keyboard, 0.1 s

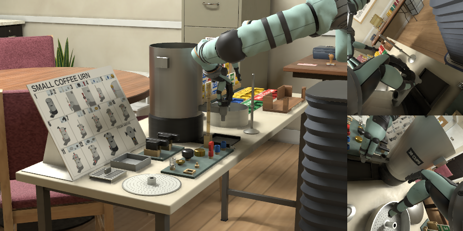R 197 353 1996, 0 100 0, -98 0 -21, 81, tips 13 -10 103, 18 89 104, 3 90 105. L 173 404 1828, -1 100 -1, -63 -1 -77, 29, tips 14 -19 104, 20 -60 105, 5 -61 105. Base. Camera 548, 0 24 97, 100 0 0

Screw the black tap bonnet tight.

L> r1 e2 x14 thumb 1 8 1 index 0 -5 0 middle 0 -5 1
